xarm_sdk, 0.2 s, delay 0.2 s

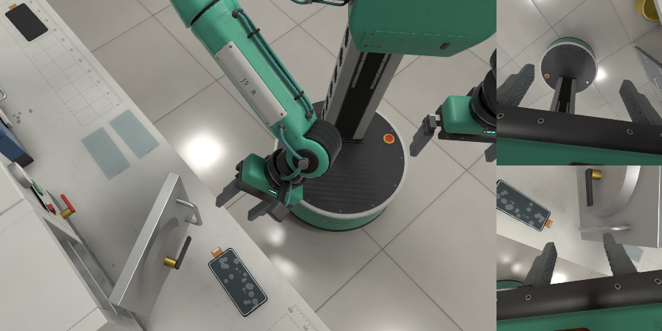R 580 -362 1163, 22 -56 -80, -13 -83 54, 60. L 502 -18 1295, 0 0 -100, 0 -100 0, 110. Camera 833 -318 1909, -41 -4 -91, -9 100 0
right.set_servo_cartesian([580.4, -361.7, 1163.0, 145.7, -15.0, 1.1])
right.set_gripper_position(465)
left.set_servo_cartesian([501.7, -18.1, 1294.7, -179.9, 0.1, 0.1])
left.set_gripper_position(850)

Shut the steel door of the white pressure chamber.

right.set_servo_cartesian([628.4, -375.9, 1126.1, 134.6, -19.8, 3.9])
left.set_servo_cartesian([501.4, -19.2, 1294.7, -179.9, 0.1, 0.1])
